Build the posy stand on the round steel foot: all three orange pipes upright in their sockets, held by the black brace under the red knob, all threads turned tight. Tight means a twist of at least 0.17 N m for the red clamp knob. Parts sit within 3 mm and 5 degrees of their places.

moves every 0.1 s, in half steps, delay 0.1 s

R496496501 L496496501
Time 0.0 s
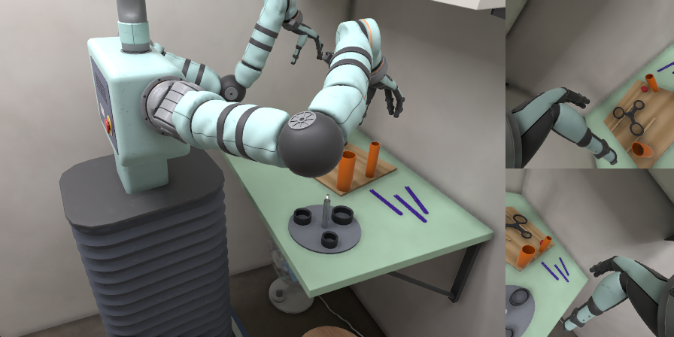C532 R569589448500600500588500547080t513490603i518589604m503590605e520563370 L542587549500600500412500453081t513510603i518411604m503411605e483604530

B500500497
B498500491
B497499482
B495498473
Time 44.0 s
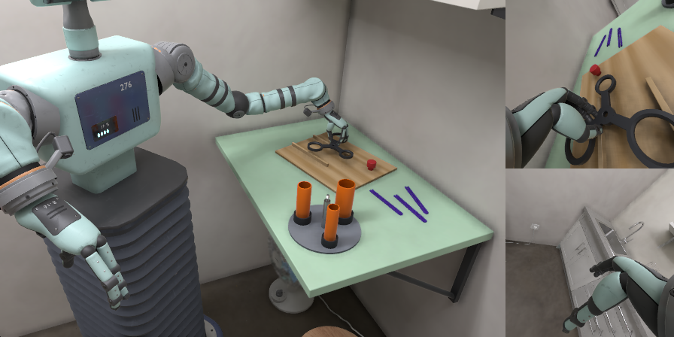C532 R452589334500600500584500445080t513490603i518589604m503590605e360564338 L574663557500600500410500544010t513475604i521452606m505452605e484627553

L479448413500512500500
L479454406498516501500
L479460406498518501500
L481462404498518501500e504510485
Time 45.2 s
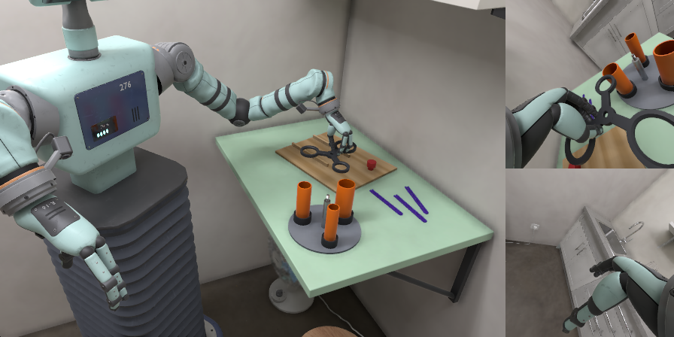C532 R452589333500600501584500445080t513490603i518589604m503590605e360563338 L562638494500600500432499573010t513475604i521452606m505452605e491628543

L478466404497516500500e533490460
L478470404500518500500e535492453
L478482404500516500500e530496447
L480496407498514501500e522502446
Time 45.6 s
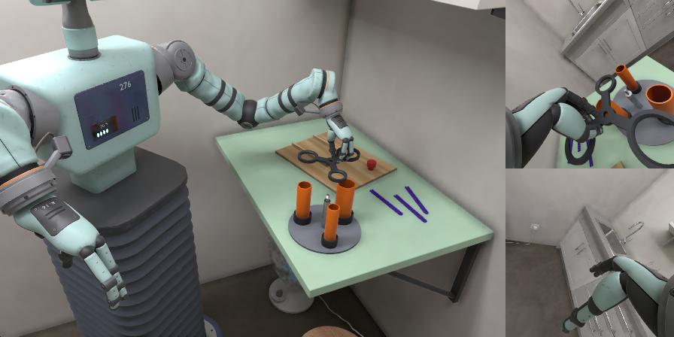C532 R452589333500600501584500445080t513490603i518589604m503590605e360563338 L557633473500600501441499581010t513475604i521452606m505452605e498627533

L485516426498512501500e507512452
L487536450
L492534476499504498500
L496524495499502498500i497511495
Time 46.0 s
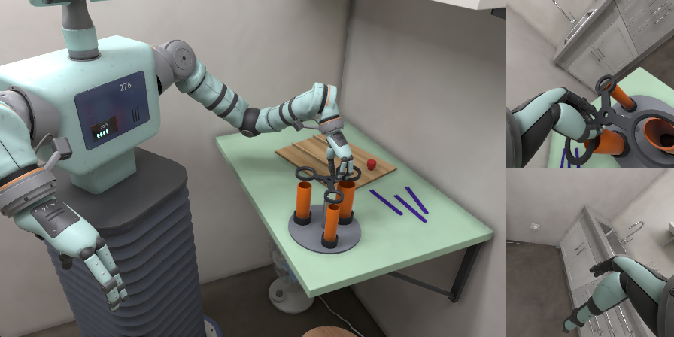C532 R452589333500600501584500445080t513490603i518589604m503590605e360563338 L555639460500600501446499584010t513475604i521452606m505452605e498630525

L498512501
hold
hold
L498498501
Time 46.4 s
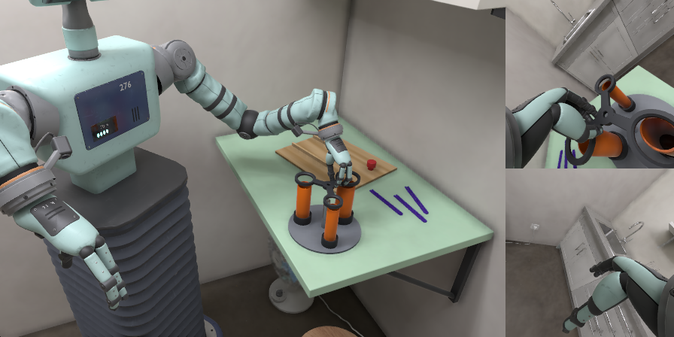C532 R452589333500600501584500445080t513490603i518589604m503590605e360563338 L555641460500600500446500584010t513475604i521453605m505452605e497631525

hold
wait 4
L498498504
hold
hold
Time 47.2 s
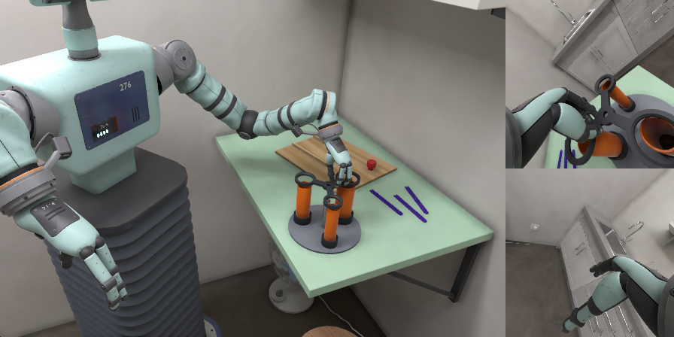C532 R452589333500600501584500445080t513490603i518589604m503590605e360563338 L555642460500600500446500584010t513475604i521453605m505452605e497631525

hold
L500498500
L499502498498498501500
L498506497498496501500
L499506498498496501500
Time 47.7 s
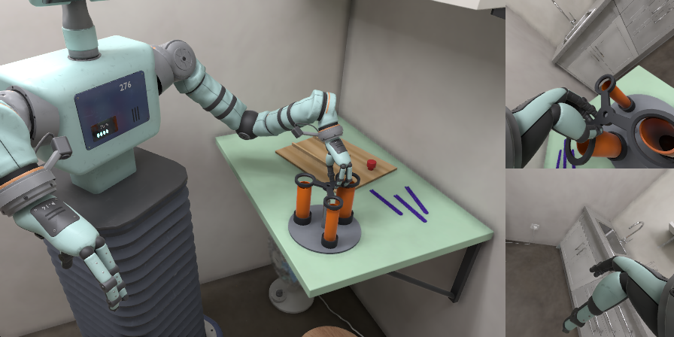C532 R452589333500600501584500445080t513490603i518589604m503590605e360563338 L555643460499600499445500583010t513475604i521453605m505452605e496631525

L500506500497496500500
L498506501
L498506501
L498508501
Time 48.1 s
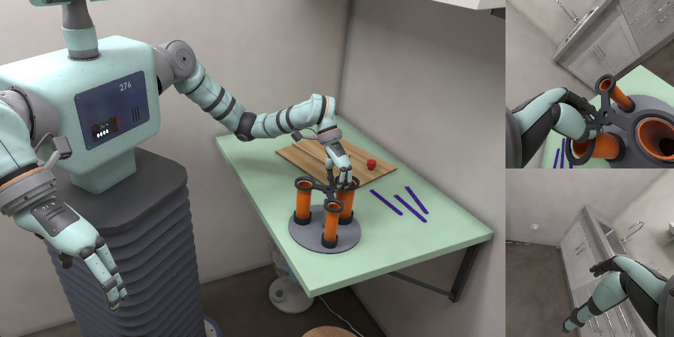C532 R452589333500600501584500445080t513490603i518589604m503590605e360563338 L555645460499600498443501582010t513475604i521453605m505452605e495633525

L498508501
L498508501
L498508501
L498508501
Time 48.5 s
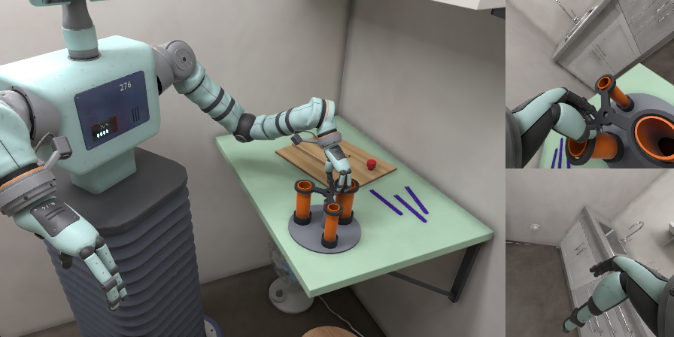C532 R452589333500600501584500445080t513490603i518589604m503590605e360563338 L555647459499600498444501583010t513475604i521453605m505452605e494633525

L500508503
L500506503
L498506501
L498508501
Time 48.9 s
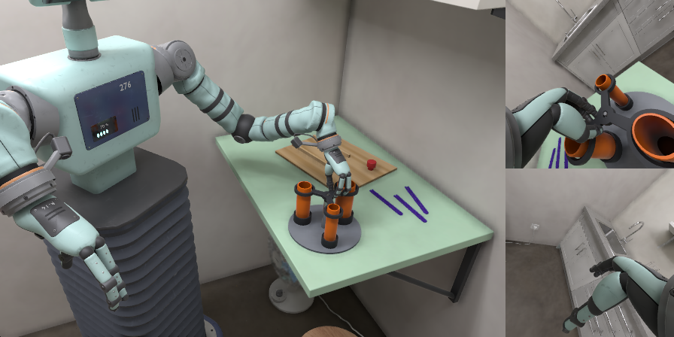C532 R452589333500600501584500445080t513490603i518589604m503590605e360563338 L555650459499600498443501582010t513475604i521453605m505452605e493634525

L500508503
L500506503
L498504501
hold
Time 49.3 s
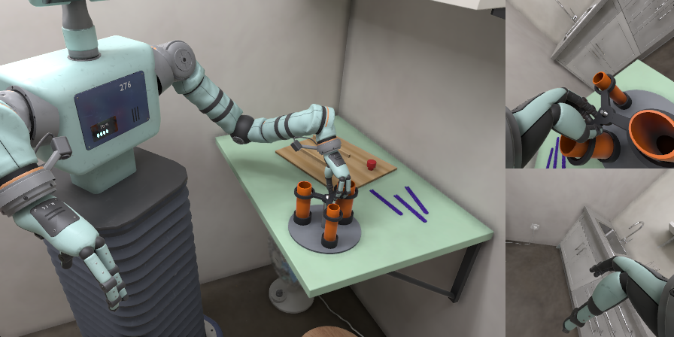C532 R452589333500600501584500445080t513490603i518589604m503590605e360563338 L555652459499600498443501582010t513475604i521453605m505452605e492635525

hold
L500496503500498500500t503483495i497509497m500506498
Lt501494499i499503499m500502499
L498496501500498500500t500501500i500499500m500499500
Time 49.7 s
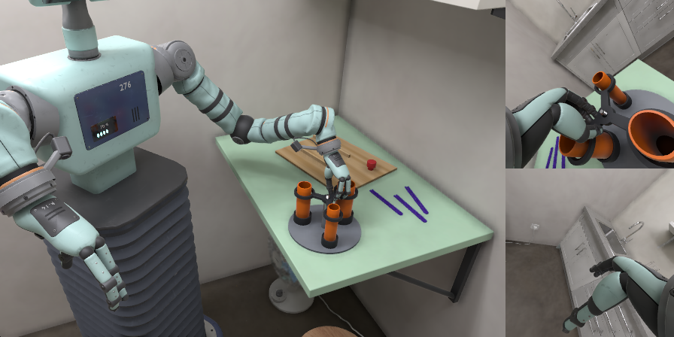C532 R452589333500600501584500445080t513490603i518589604m503590605e360563338 L555652460499600498443501582011t513475605i520452606m505451605e492635525

L498496501500496500500t500501500
Lt500502500i500498500m500498500
L498494501500498500500t500502500i500498500m500497500
L500474503t500505500i500493500m500493500e507496492
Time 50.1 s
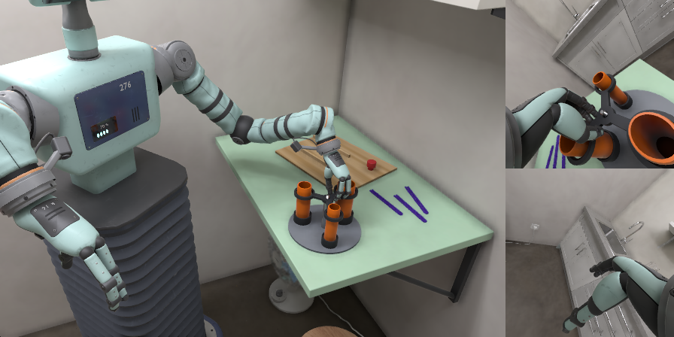C532 R452589333500600501584500445080t513490603i518589604m503590605e360563338 L555651459499600499441501581015t513478605i520450606m505449605e492635524

L502452506500498500500t500509499i500486499m500486499
L514442525500494500500t500513500i500483500m500480499
L528442547500488500500t500511500i500485500m500485500
L542464569500480500500t500507500m500493500
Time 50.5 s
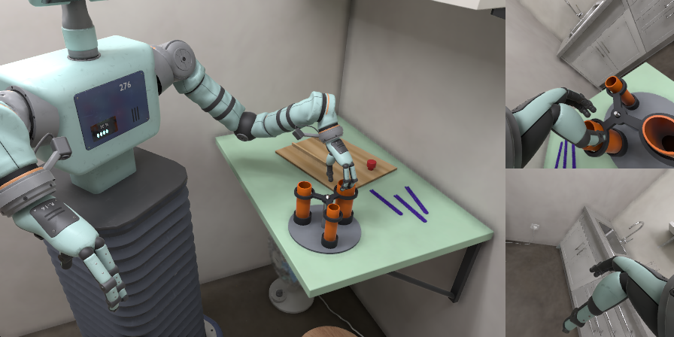C532 R452589333500600501584500445080t513490603i518589604m503590605e360563338 L558640465499600499437501578044t512489605i520433606m505431605e497631527

L550494583500474500500
L553510587500472500500e495496524
L553518587500470500500e493498518
L552524586502470499500e495498516
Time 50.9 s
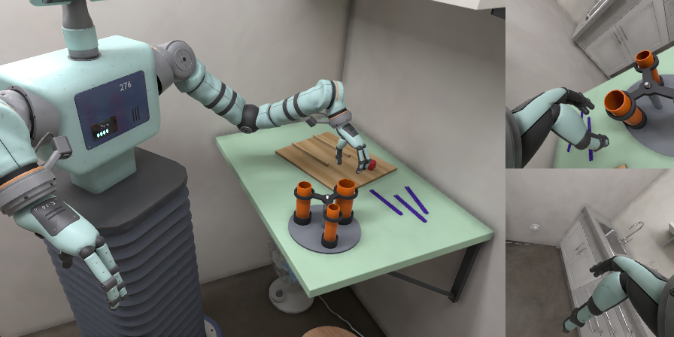C532 R452589333500600501584500445080t513490603i518589604m503590605e360563338 L570641483499600498422500563049t512492604i520430606m505430605e496629533

L552524586502470499500e498496514
L552526586502468499500
L552526586502470499500
L552526586503470500500
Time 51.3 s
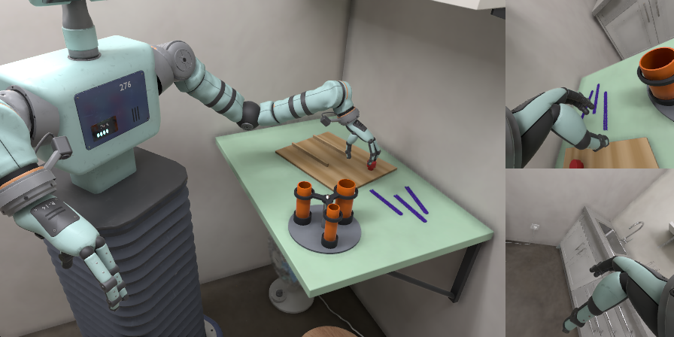C532 R452589333500600501584500445080t513490603i518589604m503590605e360563338 L582647502499600498410500543050t512492604i520430606m505430605e497627536

L552526586504470499500
L551530584503470498500
L550530580502470499500
L543530570502476499500
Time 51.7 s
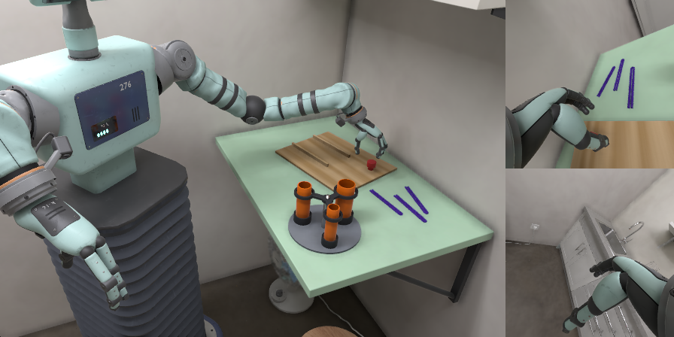C532 R452589333500600501584500445080t513490603i518589604m503590605e360563338 L594654520499600499402499522050t512492604i520430606m505430605e501622537

L533528558502484499500
L521524537502492499500
L509518518
L503508508
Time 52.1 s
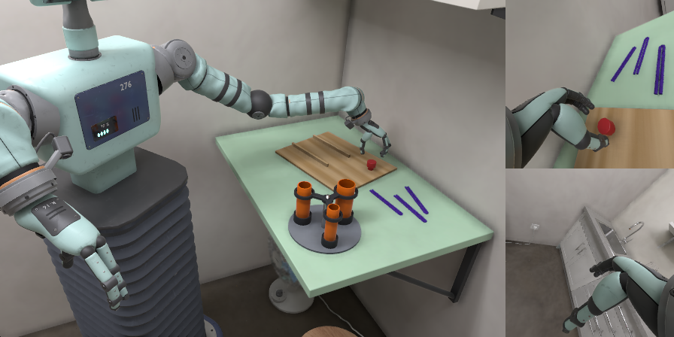C532 R452589333500600501584500445080t513490603i518589604m503590605e360563338 L599660529499600499401499515050t512492604i520430606m505430605e504618536

hold
L499498498
hold
L498498501
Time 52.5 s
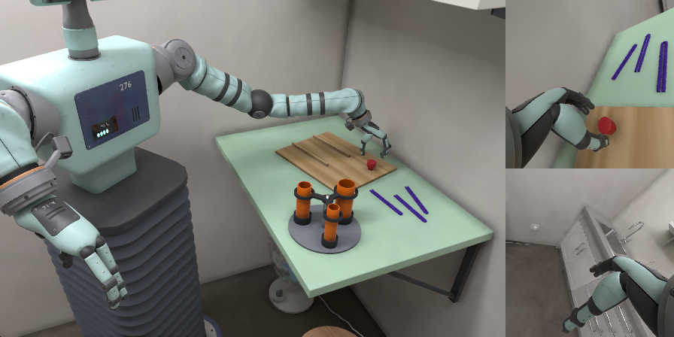C532 R452589333500600501584500445080t513490603i518589604m503590605e360563338 L600661529499600500401499515050t512492604i520430606m505430605e504618535

hold
hold
L497508500t500497500i500503500m500502501
L496522498500498497500t500494500i500505500m500505501
L497526500m500505500
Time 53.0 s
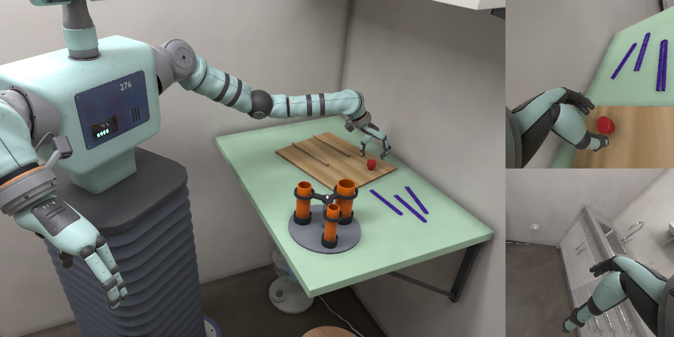C532 R452589333500600501584500445080t513490603i518589604m503590605e360563338 L600664529500600500401500514045t513490604i520432606m505432605e504619535

L497526500t500495500i500505500m500505500
L499520498t500496500i500505500m500505500
L497512500t500496500i500506500m500505500
Lt500496500i500506500m500505500
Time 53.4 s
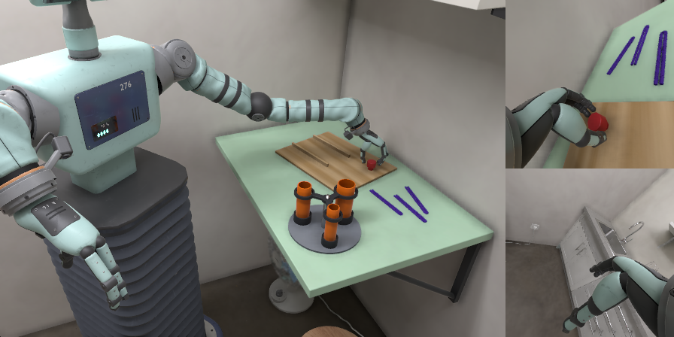C532 R452589333500600501584500445080t513490603i518589604m503590605e360563338 L600669529500600500401500514034t513484605i520438606m505438605e504620534

Lt500496500i500506500m500505500
L498496501t500496500i500506500m500505500
Lt500496500i500506500m500505500
Lt500499500i499502500m500501500
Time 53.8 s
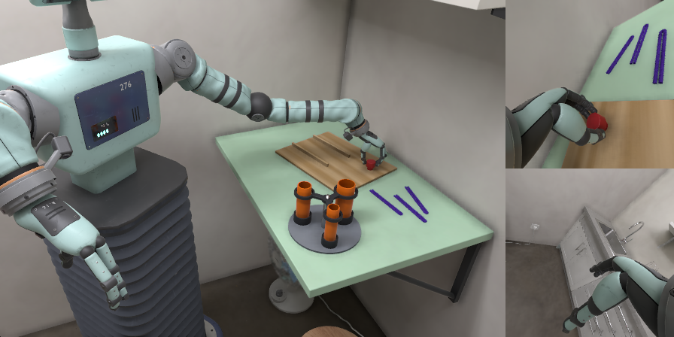C532 R452589333500600501584500445080t513490603i518589604m503590605e360563338 L600669529500600500401500514026t513482605i521444606m505443606e504620534

Lt501493499i499503499m500502499
L497494500t501488497i499505498m500504498
L495476496t501485496i499507497m500506497
L489454488500498500500i499507498
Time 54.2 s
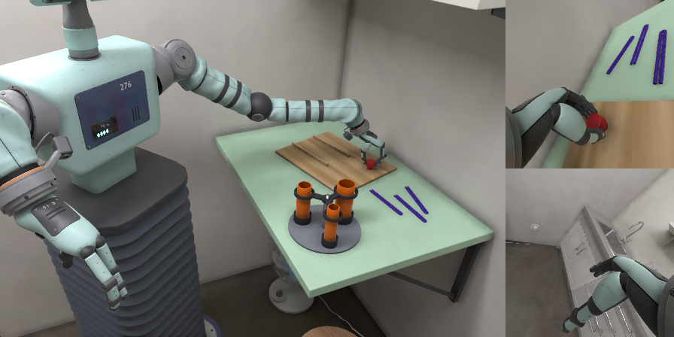C532 R452589333500600501584500445080t513490603i518589604m503590605e360563338 L599667529500600500401500514024t513480604i520444605m505443605e503620534

L473444465500486500500t501485497i499508498m500507498
L459444443500474500500
L453450435500468500500e477540472
L453456435500464500500
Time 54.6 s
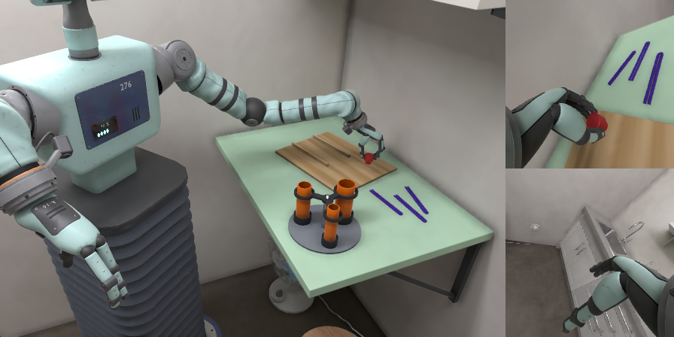C532 R452589333500600500584500445080t513490603i518589604m503590605e360563338 L592656518501600500400501497024t513480605i521444605m505443605e498627533

L453462435500464500500
L455464434498464501500
L455466434498462501500
L455466434501462502500
